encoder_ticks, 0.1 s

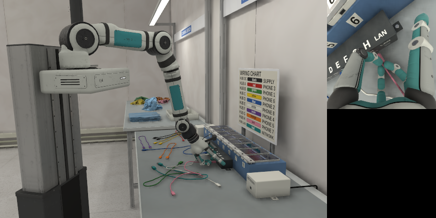R joints -53 84 82 -139 25 -16, 488 457 870, 53 25 -81, -73 -35 -59, 8, tips 0 -9 130, 102 -33 139, 9 9 133, -9 11 133, -99 -32 141. Torso joints 994. Base. Camera 636 -911 1366, -27 95 -16, 96 27 -3
1444,3007,2979,471,2327,1870,8,0,-9,130,102,-33,139,9,9,133,-9,11,133,-99,-32,141,994,0,0,2048

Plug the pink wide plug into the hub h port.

1445,3007,2975,476,2325,1865,0,0,-9,130,102,-33,139,6,8,130,-5,7,130,-102,-33,138,994,0,0,2048
